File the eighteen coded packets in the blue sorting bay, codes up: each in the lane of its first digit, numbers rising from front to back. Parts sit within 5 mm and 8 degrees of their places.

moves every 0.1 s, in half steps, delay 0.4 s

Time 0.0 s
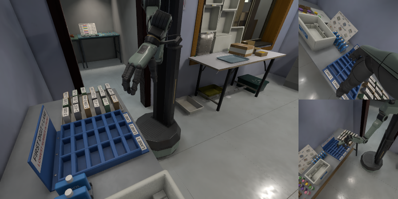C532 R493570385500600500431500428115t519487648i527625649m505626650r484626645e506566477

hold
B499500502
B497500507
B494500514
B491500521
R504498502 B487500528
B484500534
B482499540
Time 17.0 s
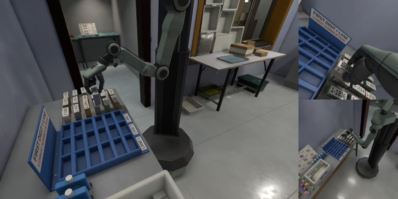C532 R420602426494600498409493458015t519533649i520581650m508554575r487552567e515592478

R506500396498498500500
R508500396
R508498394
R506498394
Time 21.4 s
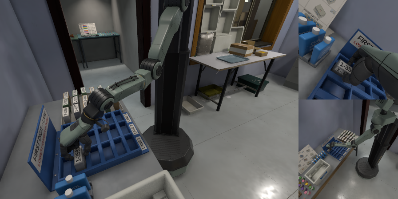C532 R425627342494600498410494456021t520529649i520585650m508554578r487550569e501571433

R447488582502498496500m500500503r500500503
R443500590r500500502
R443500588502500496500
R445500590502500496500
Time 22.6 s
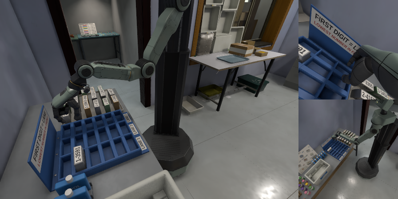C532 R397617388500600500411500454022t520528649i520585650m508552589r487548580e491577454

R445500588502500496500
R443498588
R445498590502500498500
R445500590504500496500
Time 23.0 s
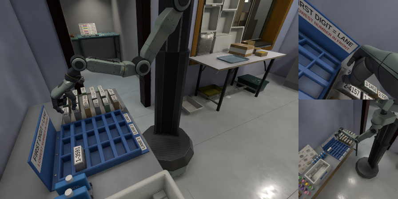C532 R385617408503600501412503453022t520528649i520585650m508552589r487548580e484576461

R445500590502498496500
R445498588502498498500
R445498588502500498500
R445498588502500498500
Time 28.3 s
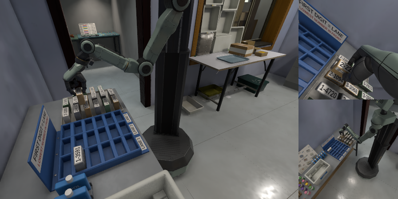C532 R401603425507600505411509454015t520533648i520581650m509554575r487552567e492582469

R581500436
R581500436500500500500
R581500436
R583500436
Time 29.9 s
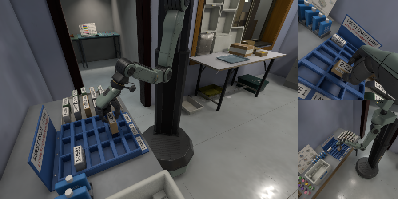C532 R451617385507600504410508456015t520533648i520581650m509554575r487552567e519590464

R502514504500502504500
R502528502
R502538500
R500544500
R500544500
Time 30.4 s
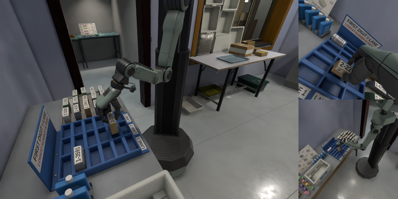C532 R451618386506600503410507457015t520533648i520581650m509554575r487552567e520591466

R500536502
R500524500
R500512500
hold
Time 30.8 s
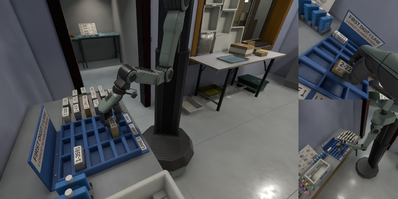C532 R451626386505600504410506457015t520533648i520581650m509554575r487552567e522591468

hold
Rt501511498i501489498
Rt500504499i500496499
Rt500499500i500501500
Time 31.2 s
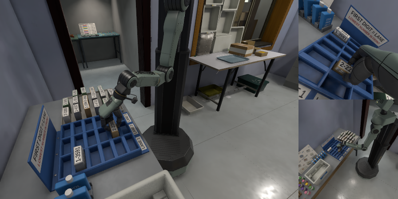C532 R451631386505600503410506457015t520533648i520581650m509554575r487552567e523592469

hold
Rt500499500
Rt500499500i500501500
Rt500499500
Rt500499500i500501500
R500496500
R500482500
R500464500t500499500m500500501r500500501
R494438506t500498500m500499502r500499502
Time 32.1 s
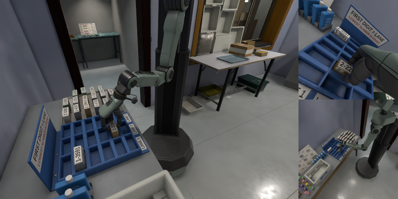C532 R451631386505600503410506457019t519531648i520584650m509554575r487552567e523592469

R483424515m500499506r500498505
R457446535500498500500m500499508r500499506
R433478557500498502500t500499500m499499508r500499507
R423494566m499500507r500499506
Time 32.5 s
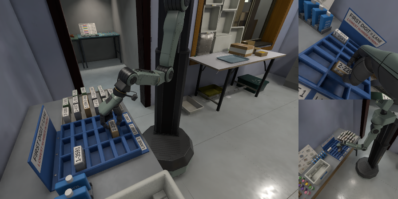C532 R451625386505600503410506457020t519530648i520584650m509554576r487551568e522591468

R422498568498498502500m500500503r500499505
R425498566m500500503
R425500566498500504500
R425500566m500500502
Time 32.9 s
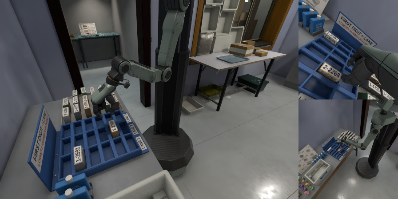C532 R440616395504600503410505456021t519528648i520584650m508552585r487549576e518591468

R425500566500498504500
R425500566500498504500
R425500564
R433506559500500502500
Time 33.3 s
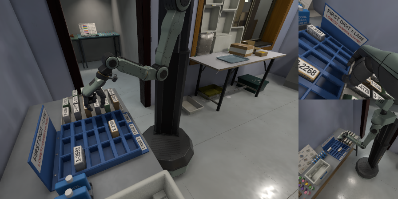C532 R421616412503600501411503455021t519528648i520584650m508552589r487549579e512590472

R444512548
R465520531500500502500
R483520515
R496512504
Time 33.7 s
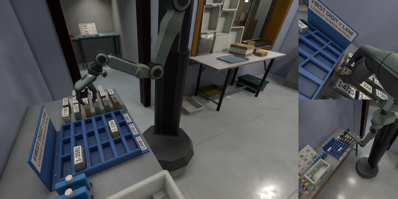C532 R405616426501600500411501454021t519528648i520584650m508552589r487549579e504588474

hold
hold
R500508498500500502500
R500516498
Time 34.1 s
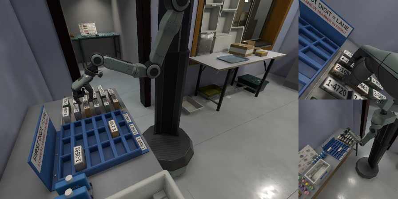C532 R400620431501600500411501454021t519528648i520584650m508552589r487549579e502587475

R502522500500498502500
R500522500
R500520500
R500514500
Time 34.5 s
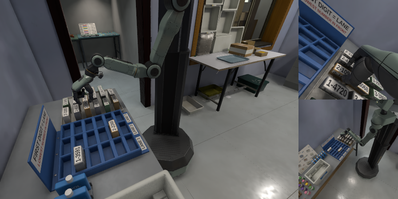C532 R400622430500600500411500454021t519528648i520584650m508552589r487549579e502588476

R502508500
hold
hold
hold
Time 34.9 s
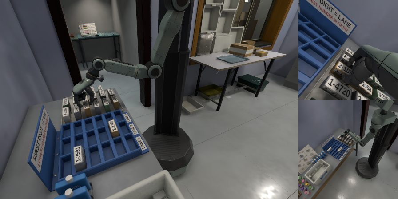C532 R400626430499600500412499453021t519528648i520584650m508552589r487549579e504588476

R500502500t500503500i500497500
R500506500t500504500i500496500
R500508500t500504500i500496500
R500508500t500504500i500496500
R500506500i500496499
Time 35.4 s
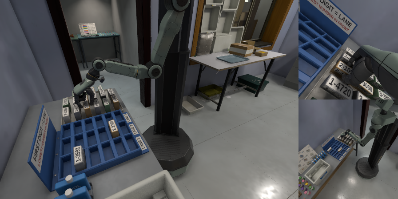C532 R400626430499600500412499453021t519528648i520584650m508552589r487549579e504588476

R500500500t501509498i501490498m500500497r500500497
R500482500t501514496i502486496m500500496
R500458500m500500496r500500496
R500426500t501515496i502485496m500500496r500500497
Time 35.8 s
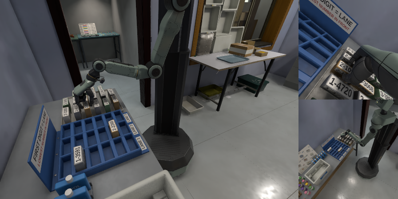C532 R400628430499600500412499453016t519531649i520581650m508552589r487549579e504588476

R504404496m500500496r500500497
R525404484m500500496r500500497
R551420470500502498500m500500496r500501497
R574454456m500500496r500501497
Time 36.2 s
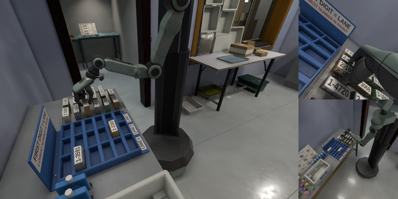C532 R400621430499600500412499453015t519532648i520580650m508552585r487549575e503588476

R591482445
R597498444500500500500m500501498r500501497
R597500444500502500500
R595500443m500501498r500501498
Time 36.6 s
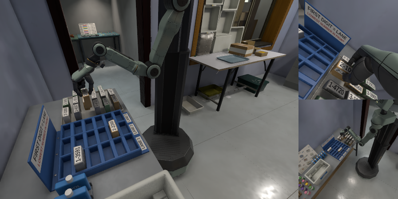C532 R407603426499600500411499454015t519532648i520580650m508552579r487549572e501587474

R595500443
R595502443500500498500
R595500443
R595502443
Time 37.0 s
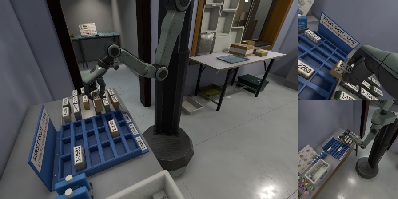C532 R428602413498600500411498455015t519532648i520580650m508553577r487551568e513590472

R591508445
R574530456498502498500
R553550470
R527550484
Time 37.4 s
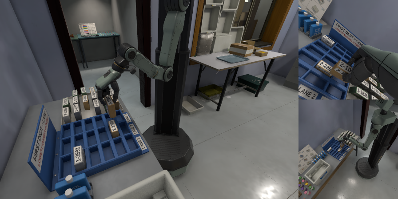C532 R452602399498600500410498455015t519532648i520580650m508554575r487551568e524592472

R508536495
R500520500
R500506500500498500500
hold
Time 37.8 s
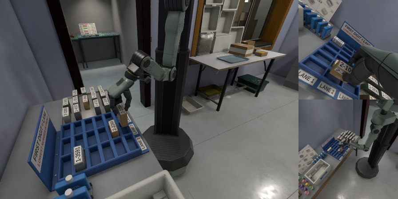C532 R463609392499600500410499456015t519532648i520580650m508554575r487551568e528593474

hold
R500504502500502500500
R500514502500504500500
R502526500
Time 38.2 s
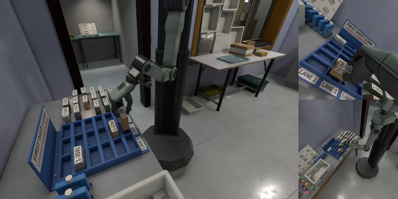C532 R464613392499600500410499456015t519532648i520580650m508554575r487551568e529593476

R502536500
R500542500
R500542500
R500534502
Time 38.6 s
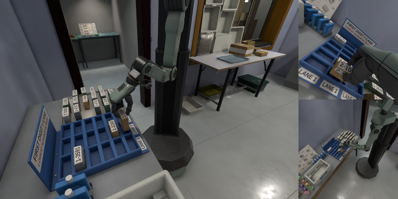C532 R464615392499600500410499457015t519532648i520580650m508554575r487551568e530593476

R500522502
R500510500
hold
hold
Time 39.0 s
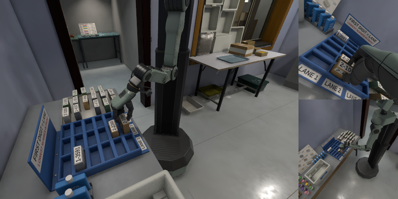C532 R464625392499600500410499457015t519532648i520580650m508554575r487551568e532594480

hold
Rt501508499i501493499
Rt499500500i500499500
R500500500t500499500i500501500
hold
Rt501500500i500501500
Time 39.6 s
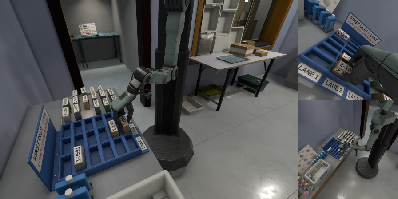C532 R464627392499600500410499457016t519532648i520580650m508554575r487551568e532594480

Rt500499500
Rt500498500i500501500
hold
Rm500500501r500500501
Ri500501500m500499507r500498506
R500490500m500499510r500499506
R500472500t501499500i500501500m500499509r500499507
R493454509i500501500m499500506r500499506
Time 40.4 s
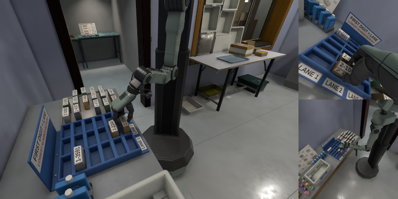C532 R464627392499600500410499457021t519528648i520583650m508554575r487551568e532594480

R482442529r500499505
R468450552m500500503
R456476575500500502500
R449496586
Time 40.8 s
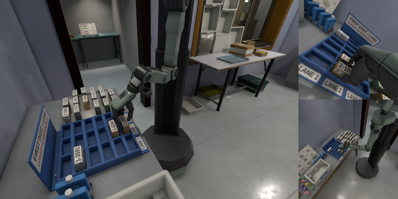C532 R464622392499600500410499457021t519528648i520584650m508552586r487549576e531594479

R445500590500500502500
R445500590m500501500
R445500588500500504500
R447502588
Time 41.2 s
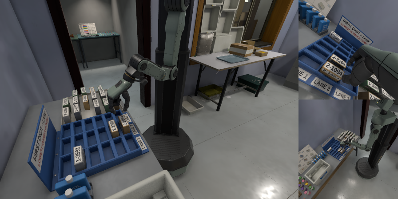C532 R456614405498600499410498457022t520528648i520585650m508552589r487549579e533594483

R447500588500500504500
R447500588
R445500588500502504500
R445500588
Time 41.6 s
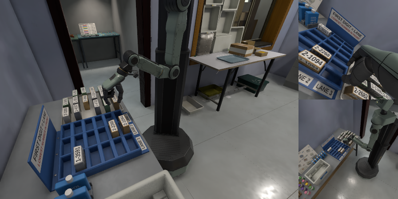C532 R444614425497600498410496457022t520528648i520585650m508553589r487549579e536594487

R445500588502500504500
R445500588502500504500
R447500588
R447500588500500502500
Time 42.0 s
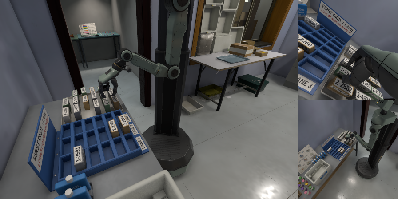C532 R432614444495600497410494457022t520528648i520585650m508553589r487549579e534594487

R445500588500500504500
R445500588
R445500588500502502500
R449510580
